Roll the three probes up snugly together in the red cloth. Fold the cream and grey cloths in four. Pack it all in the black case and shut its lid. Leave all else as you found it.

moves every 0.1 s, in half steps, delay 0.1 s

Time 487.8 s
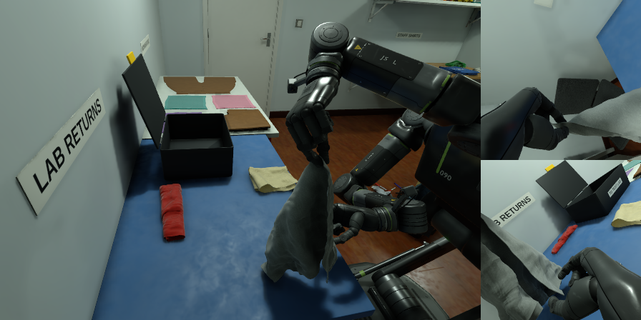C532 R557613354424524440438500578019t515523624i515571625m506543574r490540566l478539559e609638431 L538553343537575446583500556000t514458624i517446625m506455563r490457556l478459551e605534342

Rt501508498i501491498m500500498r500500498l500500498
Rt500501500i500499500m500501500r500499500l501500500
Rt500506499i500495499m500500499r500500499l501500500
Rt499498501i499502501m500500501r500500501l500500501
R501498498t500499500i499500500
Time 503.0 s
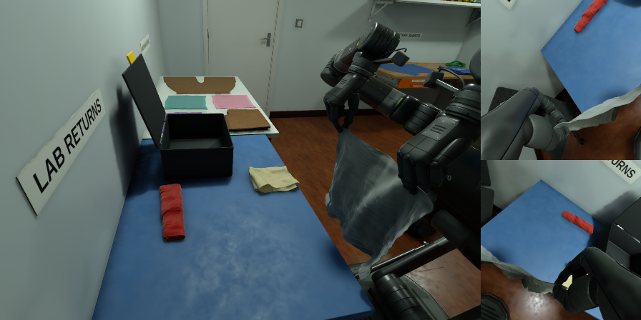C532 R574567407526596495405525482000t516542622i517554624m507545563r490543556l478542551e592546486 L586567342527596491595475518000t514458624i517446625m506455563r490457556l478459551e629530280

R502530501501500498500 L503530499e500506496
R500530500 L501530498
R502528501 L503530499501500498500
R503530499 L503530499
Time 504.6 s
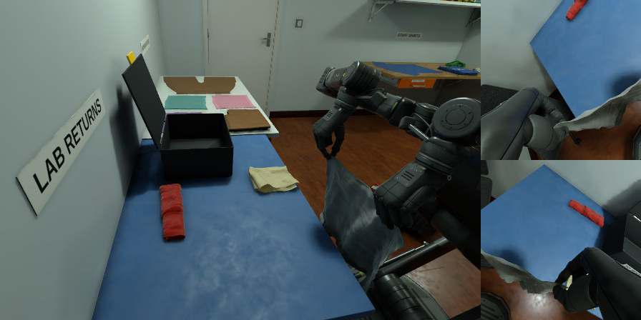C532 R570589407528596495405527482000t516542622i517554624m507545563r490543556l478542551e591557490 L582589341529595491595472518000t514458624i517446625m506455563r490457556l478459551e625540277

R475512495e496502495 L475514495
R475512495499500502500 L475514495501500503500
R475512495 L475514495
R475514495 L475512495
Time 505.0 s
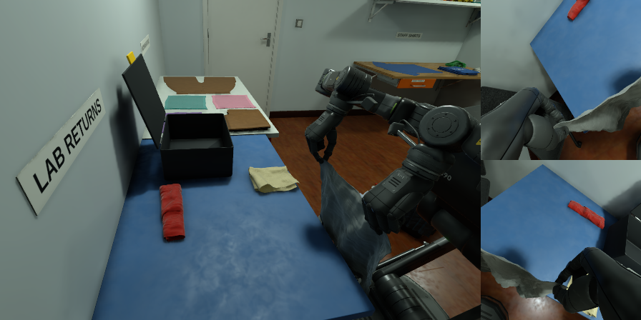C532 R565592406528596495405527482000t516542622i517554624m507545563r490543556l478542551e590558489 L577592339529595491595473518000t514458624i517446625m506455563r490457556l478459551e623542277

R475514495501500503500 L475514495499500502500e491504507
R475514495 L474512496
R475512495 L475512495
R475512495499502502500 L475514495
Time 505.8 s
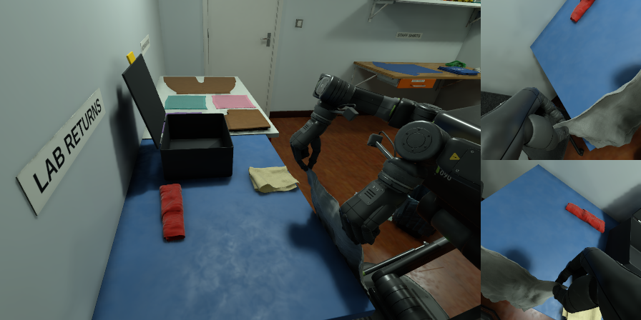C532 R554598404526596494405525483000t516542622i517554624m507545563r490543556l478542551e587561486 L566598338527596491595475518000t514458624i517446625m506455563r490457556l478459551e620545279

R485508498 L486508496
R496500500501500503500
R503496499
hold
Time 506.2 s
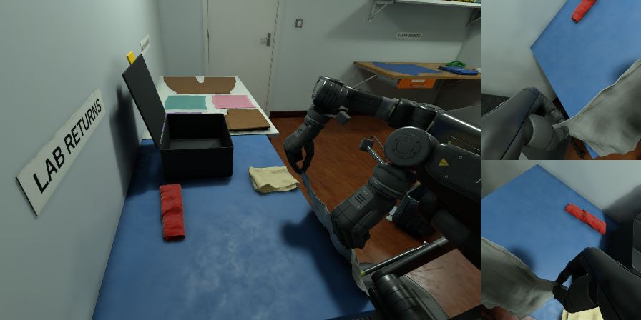C532 R550600403526596494405524482000t516542622i517554624m507545563r490543556l478542551e586563485 L563600337526596490595476518000t514458624i517446625m506455563r490457556l478459551e619547280

hold
hold
hold
L502498501
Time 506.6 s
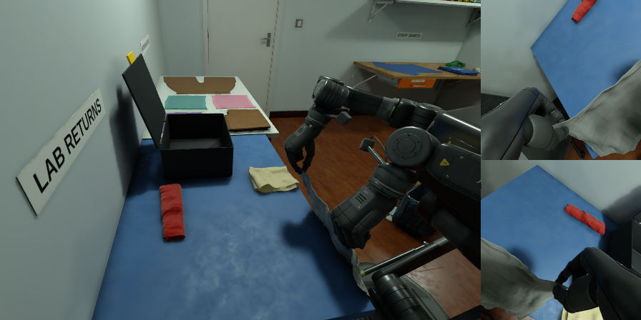C532 R551600403525597494404524482000t516542622i517554624m507545563r490543556l478542551e586563485 L563600337526596490595476518000t514458624i517446625m506455563r490457556l478459551e619547280

hold
hold
R490504497 L490504497
R478510494 L480510495
R471514494 L471514494
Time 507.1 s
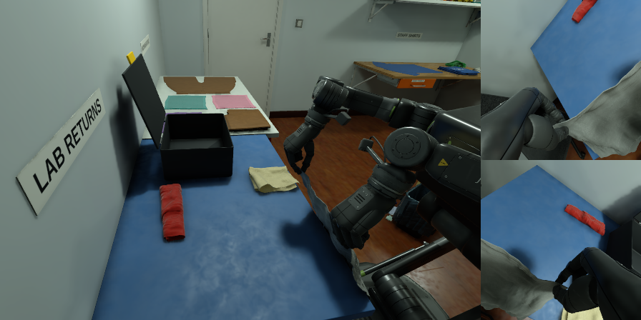C532 R550600403525597494404524482000t516542622i517554624m507545563r490543556l478542551e586563485 L562600337526596491595476518000t514458624i517446625m506455563r490457556l478459551e618547280

R471514494 L471514494
R471514494499500502500 L471514494501500503500
R471512494 L471512494e489506510
R474512494 L472512493e489506510
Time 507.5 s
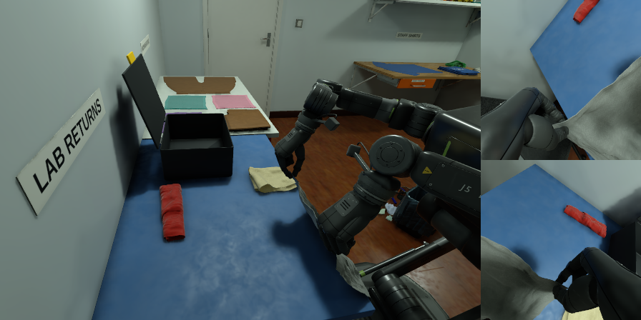C532 R543604402525597494404524482000t516542622i517554624m507545563r490543556l478542551e585564482 L555604336526596491596476518000t514458624i517446625m506455563r490457556l478459551e616549281

R474512494501500503500e492500486 L474514494499500502500e488506512
R471514494 L473516495
R471512494 L471512494
R473514495499500502500 L471514494501500503500
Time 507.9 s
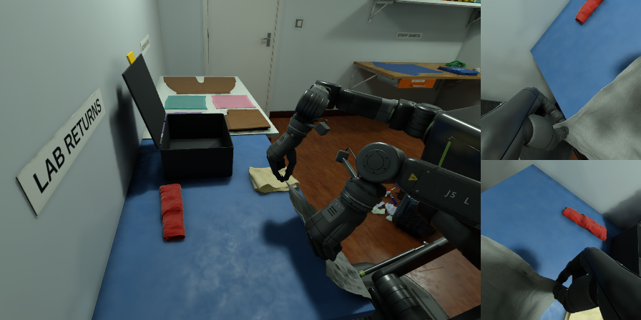C532 R537606401524597494404523482000t516542622i517554624m507545563r490543556l478542551e583565480 L549607335525596490596477518000t514458624i517446625m506455563r490457556l478459551e614550283

R471514494 L472512493
R471512494 L473514495
R472514493 L471512494499500502500
R474514494501500503500 L471514494
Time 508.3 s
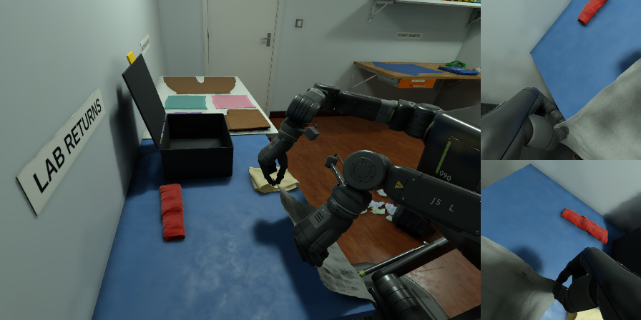C532 R531610400524597494404522482000t516542622i517554624m507545563r490543556l478542551e582567477 L543610334524597491596478518000t514458624i517446625m506455563r490457556l478459551e612553285

R473514495 L472514493
R471512494 L474514494501500503500
R471512494499500502500 L473512495
R471512494498500503500 L471512494500500504500
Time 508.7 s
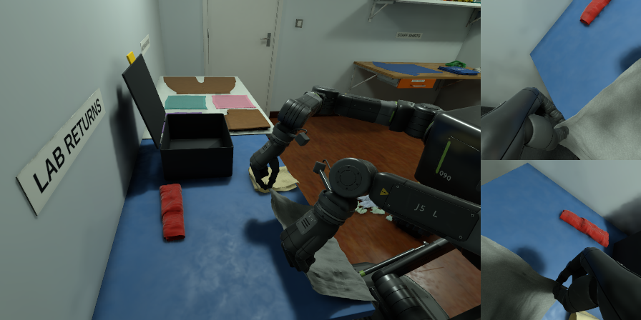C532 R526613399523597494404522482000t516542622i517554624m507545563r490543556l478542551e580569474 L538613332524597490596478518000t514458624i517446625m506455563r490457556l478459551e609555288

R473512495499500506500 L471512494500500504500
R472510493499500506500 L471510494499500506500e488506516
R472510493499500506500 L472510493499500506500e492502514
R471510494499502506500 L472510493499500506500e488508516
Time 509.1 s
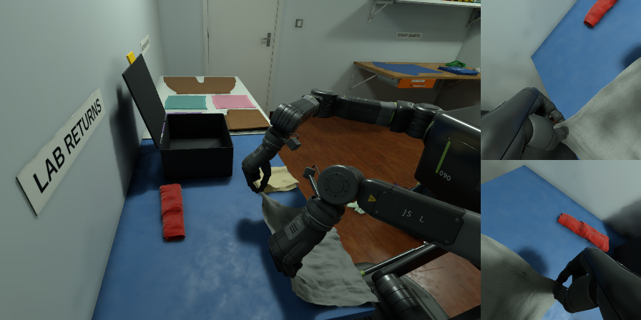C532 R519616397520598493403518482000t516542622i517554624m507545563r490543556l478542551e579570471 L531616331521597490597481518000t514458624i517446625m506455563r490457556l478459551e607557290

R471512494 L471510494499500506500
R471512494500500504500 L471512494499500506500
R471512494499500506500 L471512494499500506500
R473510495499500506500e494502483 L471512494499500506500
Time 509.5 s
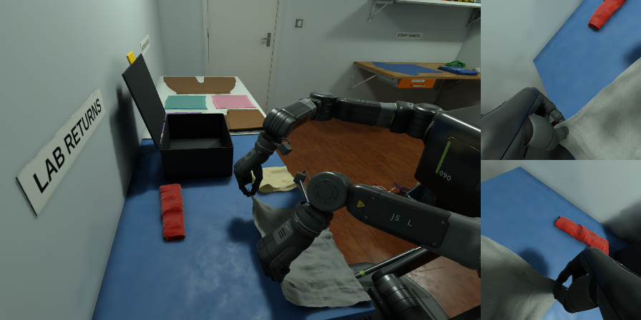C532 R513618396517598493403516482000t516542622i517554624m507545563r490543556l478542551e578572467 L525618330517598489597485518000t514458624i517446625m506455563r490457556l478459551e606559293

R472508493499500506500 L473510495499500506500
R471508494499500506500 L474510494
R474510494499500506500 L474510494500500504500
R483506497 L484506495500500504500
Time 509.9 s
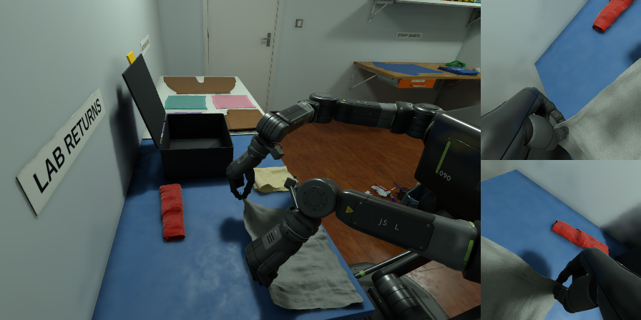C532 R507621395513599492402512482000t516542622i517554624m507545563r490543556l478542551e577573464 L519621329514598488598488518000t514458624i517446625m506455563r490457556l478459551e604562296

hold
hold
L503496499
hold
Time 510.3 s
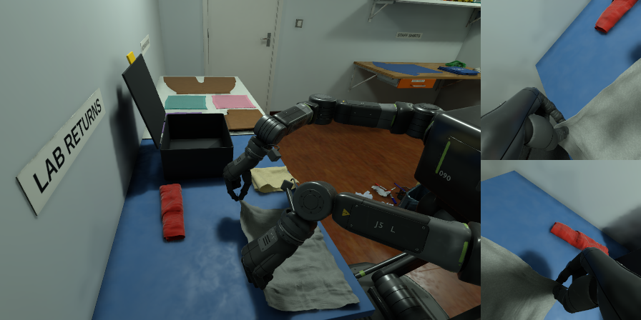C532 R505621395512599491402510482000t516542622i517554624m507545563r490543556l478542551e576573463 L517622328513598488598490518000t514458624i517446625m506455563r490457556l478459551e603563297

hold
hold
R503498499
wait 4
R492498498500500504500 L492498498500500504500
R481498496499500509500 L481498496498500508500
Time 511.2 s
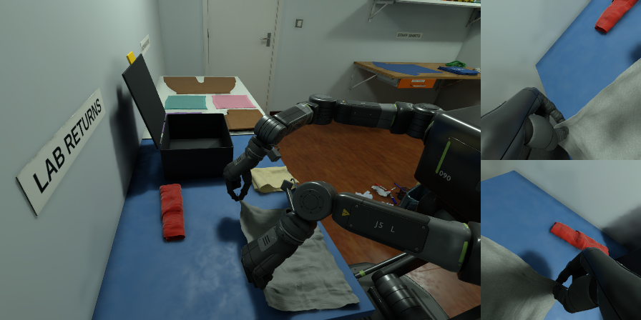C532 R505622395512599491402510482000t516542622i517554624m507545563r490543556l478542551e576573463 L517622328513598488598490518000t514458624i517446625m506455563r490457556l478459551e603563297

R475500495498500511500 L474500496498500511500
R474500494497500512500 L473500495497500512500
R473498495497500512500 L474500494497500512500
R477496496497500512500 L478498494497500512500
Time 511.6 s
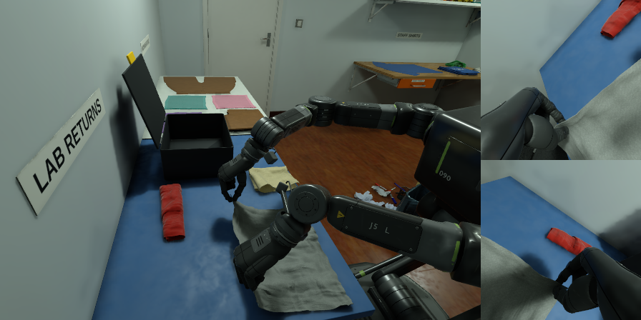C532 R499622394505599490402503482000t516542622i517554624m507545563r490543556l478542551e576574461 L511622328506599487598497518000t514458624i517446625m506455563r490457556l478459551e602564298

R494490499 L494492499e501496503
R511484502501500503500 L509484501502500501500e505488496
R519478504501500498500 L520478502
R521478503502500497500 L524478503502500497500
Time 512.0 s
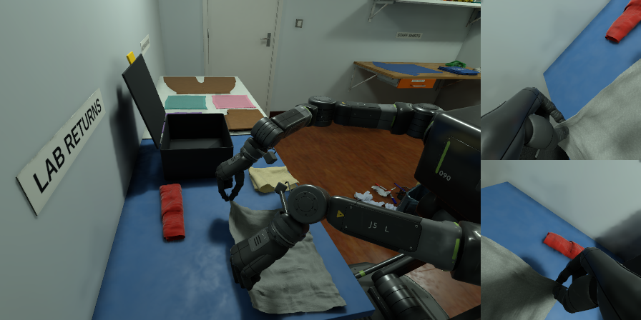C532 R498620394501599490402499482000t516542622i517554624m507545563r490543556l478542551e576575461 L510621327502599486598500518000t514458624i517446625m506455563r490457556l478459551e602563299

R521480503500500496500 L522480502502500497500
R522480502500500496500 L521478503502500497500
R521480503500500496500 L521478503502500497500
R523478504500500496500 L523478504502500497500
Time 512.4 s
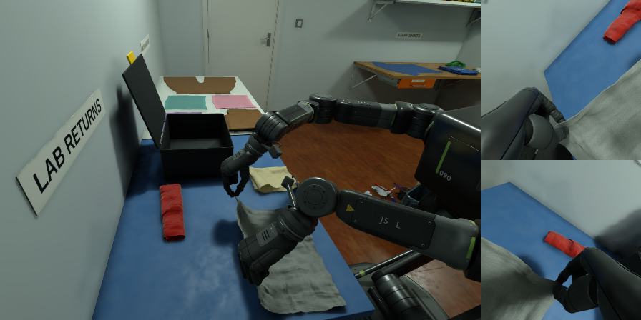C532 R502617394504599490402502482000t516542622i517554624m507545563r490543556l478542551e577573463 L514617328504599488598498518000t514458624i517446625m506455563r490457556l478459551e604561296

R525482505 L526484504502500497500
R527486505502500497500 L527488505502500497500
R530490504e505490512 L530490504502500497500
R530490504502500497500e505488515 L530488504502500497500
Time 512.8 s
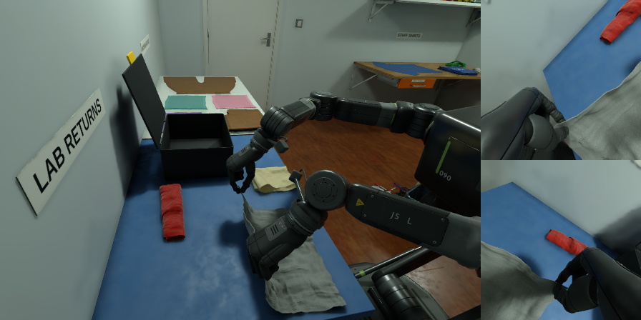C532 R506614395506599490402504482000t516542622i517554624m507545563r490543556l478542551e577571466 L518615329506599489598496518000t514458624i517446625m506455563r490457556l478459551e605559293

R530490504499500497500 L530488504
R530490504499500497500 L530490504502500497500
R529488506499500497500 L528490503
R529490506502500497500 L529490506504500498500e508488491
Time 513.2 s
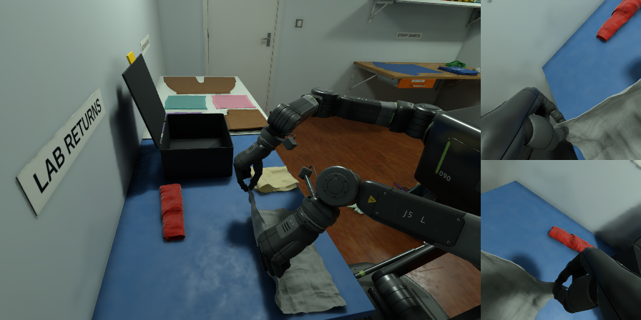C532 R512613396508599491402506482000t516542622i517554624m507545563r490543556l478542551e578569470 L524613330508599490598494518000t514458624i517446625m506455563r490457556l478459551e607558290

R530496504 L529496506
R530502504 L530502504
R529506506 L532508505
R529508506 L530508504
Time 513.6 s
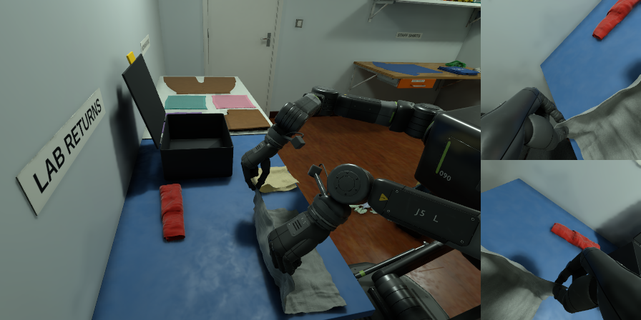C532 R518613397509599492402507482000t516542622i517554624m507545563r490543556l478542551e580569473 L530613331509599491598493518000t514458624i517446625m506455563r490457556l478459551e610556287

R529508506 L527506505
R530508504 L529508506
R530506504 L530508504502500501500
R529506506 L530508504
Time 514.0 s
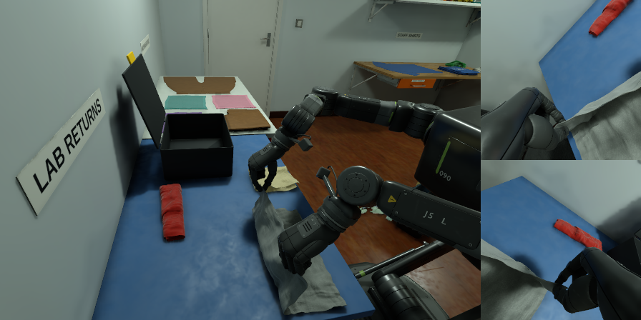C532 R523614398509599492402507482000t516542622i517554624m507545563r490543556l478542551e581570476 L535614332509599491598493518000t514458624i517446625m506455563r490457556l478459551e611556285

R529506506 L530506504503500499500
R529506506 L529506506
R529508506 L527508505
R528510503 L527510505
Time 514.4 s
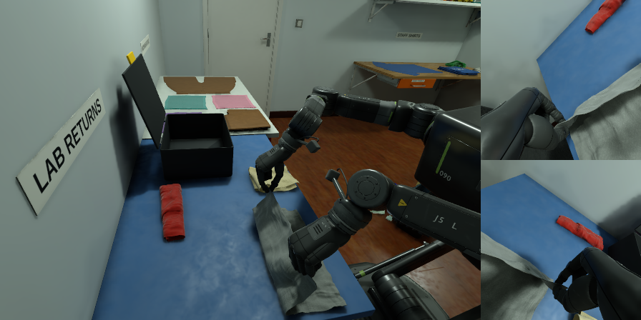C532 R528616399509599492402507482000t516542622i517554624m507545563r490543556l478542551e583571479 L541616333509599493598493518000t514458624i517446625m506455563r490457556l478459551e614557282

R526512504e507500511 L526512504e505500491
R526512504 L526512504502500501500e507500492
R526510504 L526510504
R526512504 L527512505
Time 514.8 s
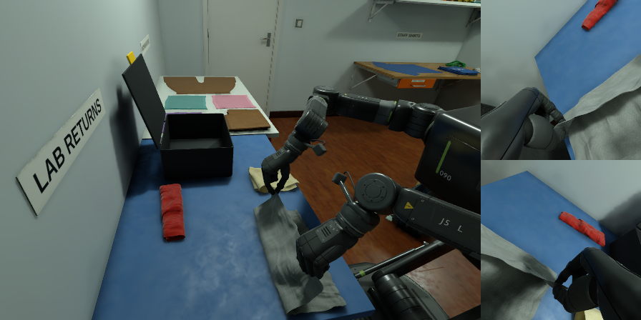C532 R533619400509599492402507482000t516542622i517554624m507545563r490543556l478542551e584571482 L545619334508599493598493518000t514458624i517446625m506455563r490457556l478459551e615557280

R525512505 L526512504
R526512504 L526512504
R526510504 L526512504
R527510505 L526512504
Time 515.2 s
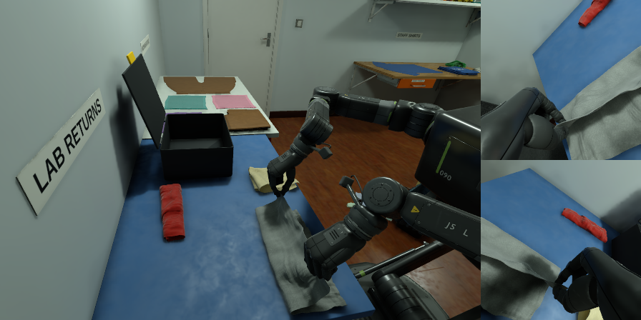C532 R538621401509599492402507482000t516542622i517554624m507545563r490543556l478542551e585573484 L550621334508599494598493518000t514458624i517446625m506455563r490457556l478459551e616558278

R527510505 L526510504502500501500
R525512505 L526510504
R517508503 L517506503
hold
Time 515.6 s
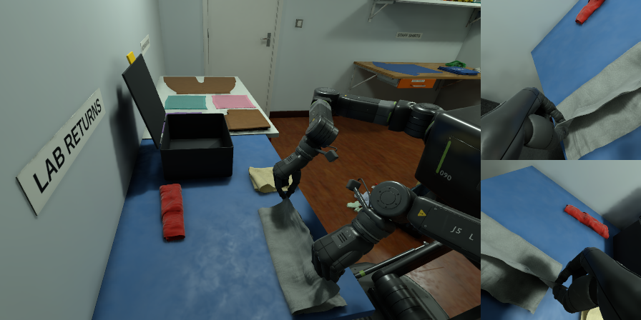C532 R542624402509599492402507482000t516542622i517554624m507545563r490543556l478542551e587574486 L555624335508600494598493518000t514458624i517446625m506455563r490457556l478459551e618559276

L502498501
hold
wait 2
R505502499497500512500 L507502497498500511500
R511506497496500523500 L512508495497500524500
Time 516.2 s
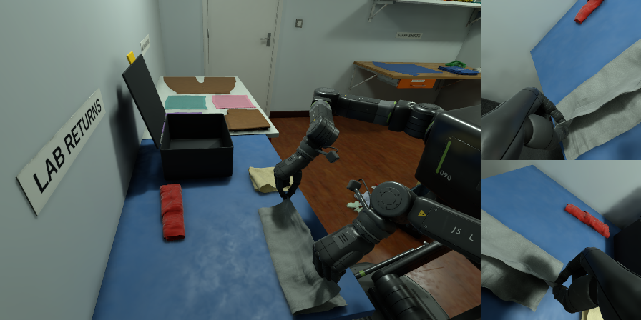C532 R543624402509599492402507482000t516542622i517554624m507545563r490543556l478542551e587574487 L555624335508599494598493518000t514458624i517446625m506455563r490457556l478459551e618560276

R515510498494500529500 L515512495496500530500e514512485
R514510497493500531500 L514510497498500531500e511516486
R512510495493500531500e511522513 L512510495496500530500e510518487
R513514498493500531500e510524511 L514514497496500530500e509526489
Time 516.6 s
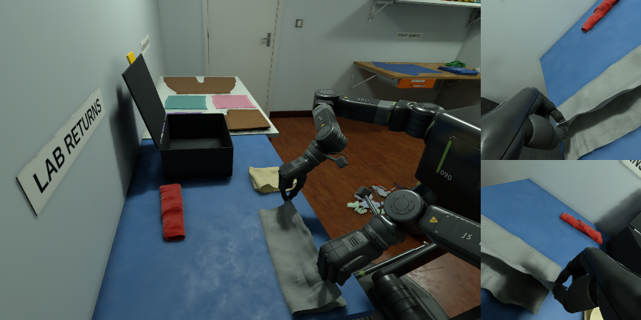C532 R544626401492599488402490482000t516542622i517554624m507545563r490543556l478542551e589577489 L556626335491599492598511518000t514458624i517446625m506455563r490457556l478459551e620562274

R511508497495500532500 L512510495497500533500e508526491
R515514498496500530500 L514514497496502530500
R514512497494500529500 L512512495496502530500
R511512497493500531500 L512512495496500530500
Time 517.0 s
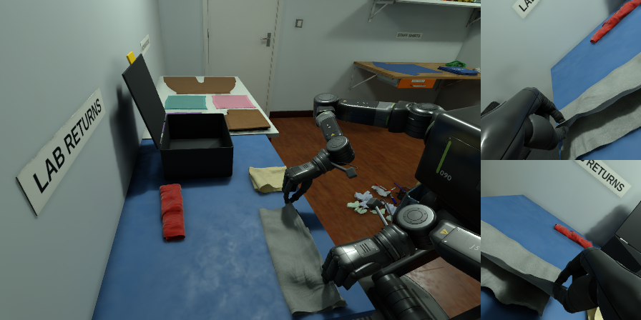C532 R545629401472595485406469483000t516541622i517554624m507545563r490543556l478542551e591583491 L558629334470595490594531517000t514458624i517446625m506455563r490457556l478459551e622567271

R511512497494500529500 L514512497497500528500
R510512499496500526500 L511512497498500527500
R511510497496498523500 L508510498497502524500
R510512499496500523500 L508512498498502522500e499524502
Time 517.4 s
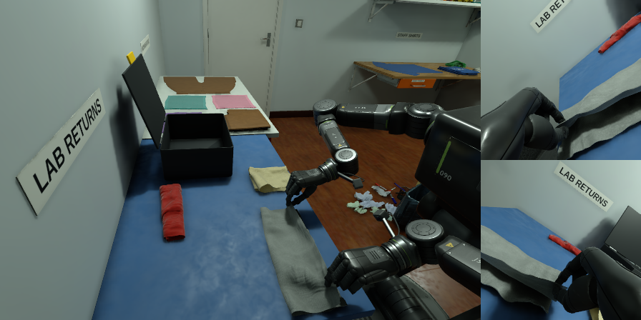C532 R547631400454587481414452484000t516541622i517553624m507545563r490543556l478542551e593589492 L559631333453587488586548516000t514458624i517446625m506455563r490457556l478459551e622574270

R508510498496500523500 L508510498498502522500
R508512498497500521500e505524496 L510512499498502522500
R508512498496500523500e506522494 L508512498496500523500
R510512499496500523500 L509512496496500523500
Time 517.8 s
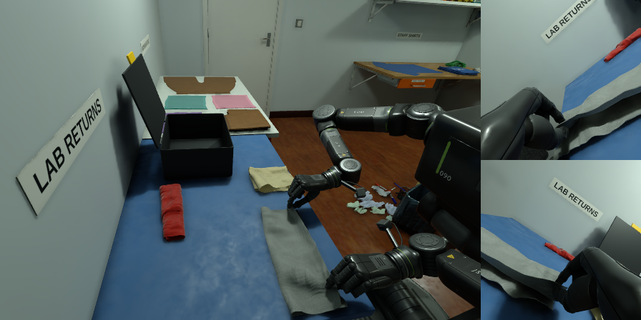C532 R548633400442579479422439485000t516541622i517553624m507545563r490543556l478542551e594595491 L560633333440579488578561514000t514458624i517446625m506455563r490457556l478459551e623579271

R508512498496500523500 L509512496498500522500
R507512500497500521500 L508512498499502521500e507538500
L505508499498502515500e507530500
R503502499499500506500
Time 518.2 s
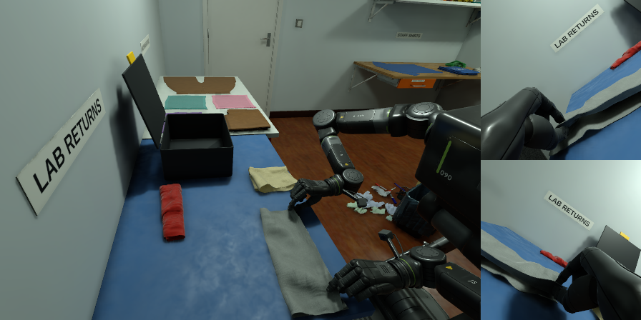C532 R549635399431568477432427487000t516541623i517553624m507545563r490543556l478542551e596600490 L561635332429569487568572513000t514458624i517446625m506455563r490457556l478459551e623585271

R501496498
L502498501
hold
hold
hold
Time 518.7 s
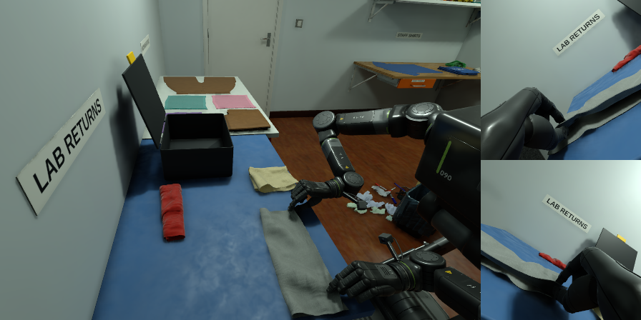C532 R549636399429567476434426488000t516541623i517553624m507545563r490543556l478542551e596601490 L561636332427567486566574512000t514458624i517446625m506455563r490457556l478459551e623587271

R500498500 L500498500
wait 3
R502496501 Lt503485494
L502496501t502489496i501511496m500500502r500501502l500500501
Lt502499499i500502499m500501504r500502506l501502505
R500496500t501507498i501492497m500500502r500499502l500499501 L500496500t501505501i499496501m500503508r500503506
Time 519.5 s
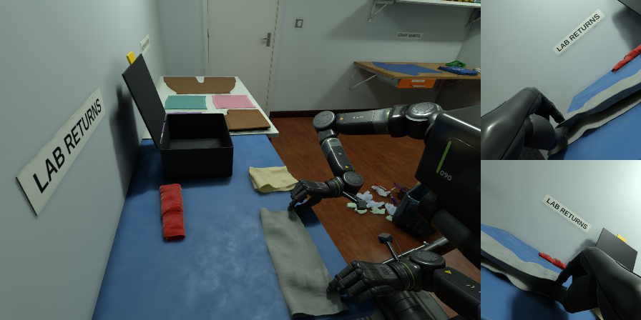C532 R549636399429567476434426488000t516541623i517553624m507545563r490543556l478542551e596601490 L561636332427567486566574512000t514459624i516446625m506455564r490458557l478459552e623587271

Rt500499500i499500500m500499504r500499503l501498503 L500496500t501506501i499495501m500501509r500501507l500502506
Rt500494501i499505501m500499509r500498508l501498507 Lt501505501i499495501
Rt500492501i499507501m500499506r500499505l501499504 Lr500499503l500500502
R502496501t500492501i499508501 L503496499t501502500r500500502l501500501
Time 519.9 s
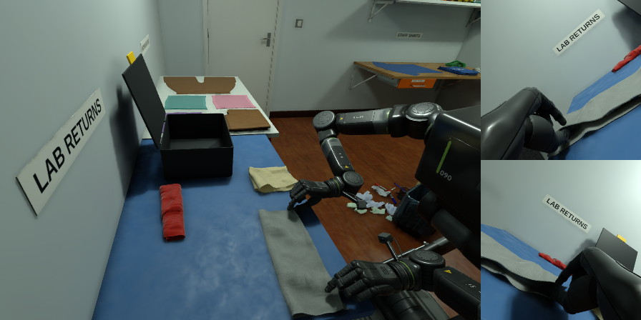C532 R548635399429567476434426488000t515537623i516556625m507543569r490541562l479539556e596601490 L561636332427567487566574512001t515465625i516441626m506457573r490460565l478461559e623587271

Rt499496501i499504501m499500502r500500502l500500502 Lm500500501
Rl500499502 Lt500501500l500500501
Rm500500502r500500502l500500502
Rt500501500m500500502r500500502
Rt501499500i500501500l501500501 Lt500501500i500499500
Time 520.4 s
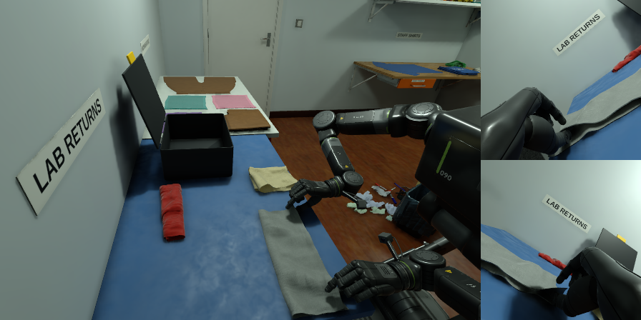C532 R548635399429567476434426488006t514532625i515562626m506543573r490540565l478539559e596601490 L561635332427567487566574512003t515466625i516440626m506457574r490460566l479461560e623587271

R501496498t501498500i500502500 Lt500502500i500498500
L500496500
Rt500499500
hold
hold
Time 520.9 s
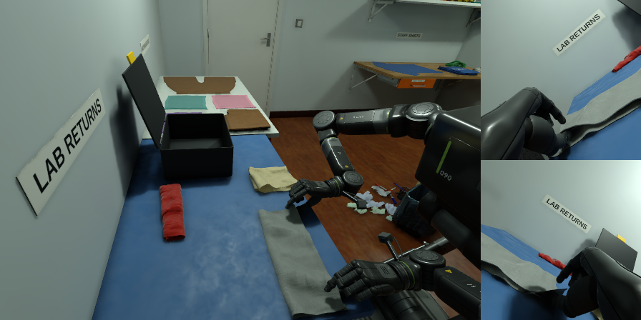C532 R548635399429566476434426488008t515530624i515563626m506543574r490540566l479539560e596601490 L560635332427567486566574512006t515468625i516439626m506457574r490460566l479461560e623587271

R502498501
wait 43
R502498501 L504498500i500499500
R506496510 L512498495
R508496521t500499500 L522498490t500501500e520510486
R510494527 L529496487e528514480
R510494527 L530496488i500499500e530516481
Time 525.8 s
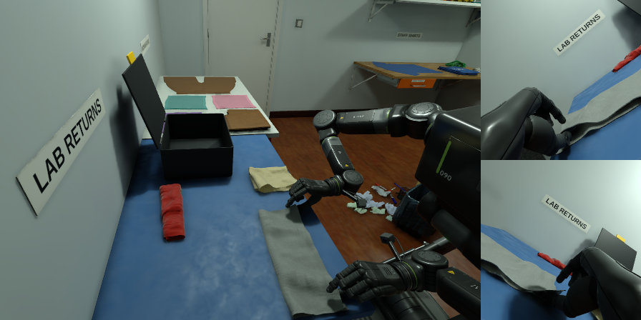C532 R549635401429567477434426488008t515530624i515563626m506543574r490540566l479539560e597600492 L562635331427567486566574512006t515468625i516438626m506457574r490460566l479461560e625587270

R510494527 L529498487t500501500
R509494528501500498500t500499500i500502500 L526496488501500498500i499499500
R505488524501500491500t500498500 L522488487505502491500t500503500i499497500
R499478518500498484500t500499500 L516476484506502485500t500501500i499498500
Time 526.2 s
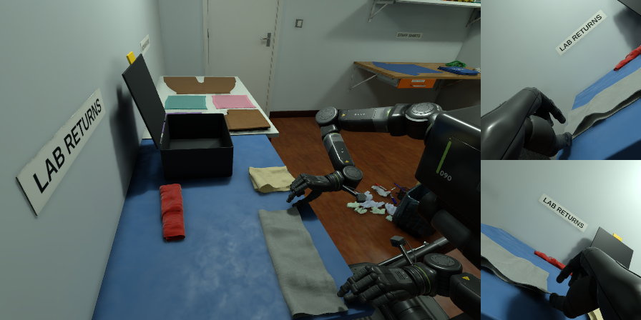C532 R550634406429567476434426488009t515529624i515564626m506543574r490540566l479539560e601598497 L568635329427567487566574512008t515470625i516438626m506457574r490460566l479461560e630589267

R497470512501498479500t500498500i499503500e506456522 L511470481508504482500t500504500i500496500
R497470512502498478500t500499500i499502500 L510468483508504479500t500501500i500499500
R496470514502498478500t500497500i500504500 L510470483509504477500t500504500i500495500
R495472513503496476500t500499500i500501500 L508470486509506477500t501500500i500499500
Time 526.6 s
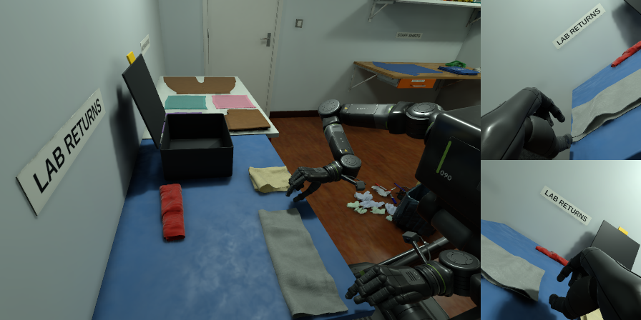C532 R550630409438575476425435487013t515527625i515566626m506543574r490540566l479539560e602591501 L570631326435576492574565514012t515473625i515435626m506457575r490460566l479461560e637582261

R492470502507490476500t500496500i500504500 L501468491506512478500t501504500i500495500
R490468489511482478500t500498500i500501500 L491466499503520476500t500501500i500499500
R487466483512476479500t500496500i500504500 L485466505499526474500t500505500i500495500e528442489
R487466483513474478500t500499500i500501500 L482466508499526474500t500501500i500499500e521444492
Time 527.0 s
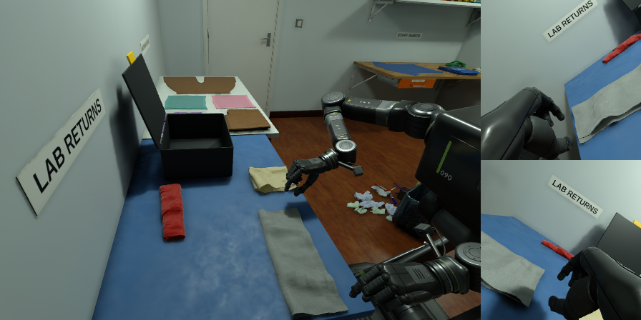C532 R549625410452585476417448479017t515524624i515569626m506543574r490540566l479539560e604583504 L571625324448585499585552510017t515475625i515431626m506457575r490460566l479461560e645574256

R487466483512476477500t500496500i499504500 L484468507499526474500t500504500i500496500e515446498
R488466481512476477500t500499500i499501500 L484466507499526474500t500501500i500499500
R488468481512476477500t501496500i500504500 L484468507500526472500t500504500i500496500
R488466481513474478500t500499500i500501500e480446479 L483466509502526473500t500501500i500499500
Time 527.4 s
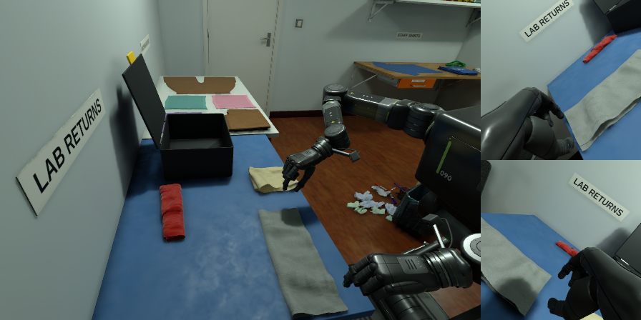C532 R547620407470593477415463462022t515521624i515572626m506543574r490540566l479539560e602574504 L568620326464593506593536494021t515478625i515428626m506457575r490460566l479461560e648563256

R490468482514476476500t500496500i500504500 L483468509501526475500t500504500i500496500
R488468481514476476500t500499500i500501500 L483468509499526474500t500501500i500499500
R488470481512476477500t500496500i500504500 L483468506499524474500t500505500i499496500
R490470482511476478500 L484470507501524475500e476468521
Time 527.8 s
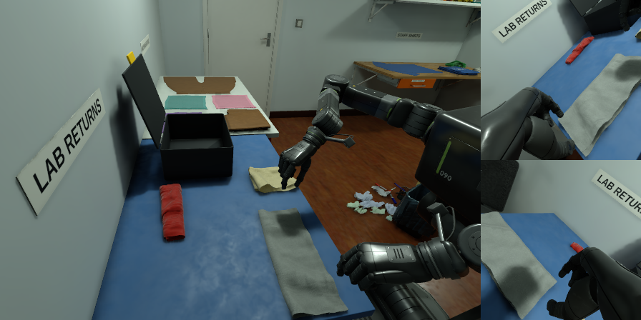C532 R545614403488598482419480445026t515518624i515576626m506543574r490540566l479539560e598564499 L565614328482598511595520477026t515481625i515425626m506457575r490460566l479461560e647552258

R495478488506484485500 L491478507500516484500e485488510
hold
hold
hold
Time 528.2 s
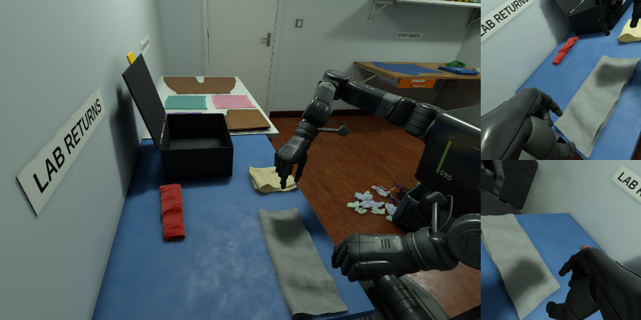C532 R543610401500599486424491435030t515516624i515578626m506543574r490540566l479539560e594560495 L563610328495599512594509467031t515485625i515422626m506457574r490460566l479461560e644548261

R502500501500500500500 L502498501
hold
hold
R497502486500490500500t500499500 L500502512500510500500i500499500
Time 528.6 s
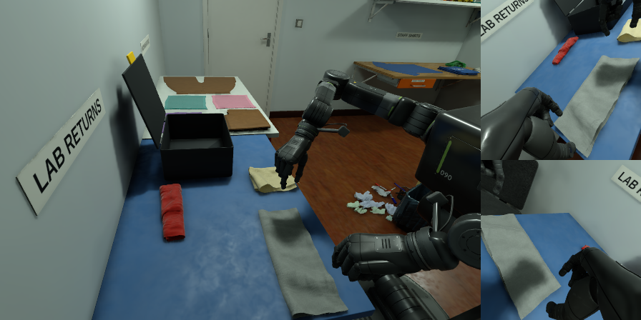C532 R543610401500599486424491435030t515516624i515578626m506543574r490540566l479539560e594560495 L563610329495599512594509467031t515485625i515422626m506457574r490460566l479461560e644548261

R490504473503480499500t500498500i500501500 L498506522498520499500t500501500
R485508463503474499500 L494510529497526498500i500499500
R483508462503474499500i500502500 L494510529496526500500t500501500i500499500
R486510464501474498500t500499500 L496510530496526500500t500501500i500498500
